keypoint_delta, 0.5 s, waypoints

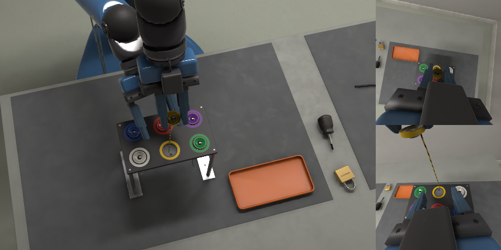R -25 893 388, 35 56 -75, -90 0 -43, 64. L 1 765 351, 11 87 -49, -97 0 -23, 27. Camera 1128, 3 91 40, 100 -3 0

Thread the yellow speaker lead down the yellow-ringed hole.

R509510482467486475540486509 L502505501526500506474500494
